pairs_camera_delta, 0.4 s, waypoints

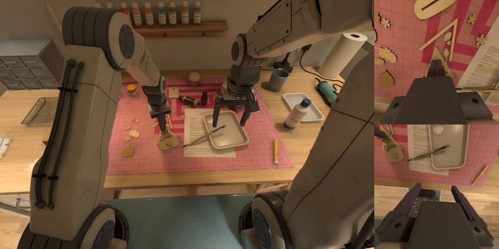R 135 -5 550, 0 63 78, 100 -3 3, 80. L -110 14 770, 1 63 78, 93 -29 23, 2. Camera 634, 0 -63 -78

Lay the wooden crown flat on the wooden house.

R: position x=+0 y=+0 z=+0 | L: position x=+1 y=+6 z=+5 rotation rx=+0.0 ry=-0.4 rz=+0.3 grip=+2
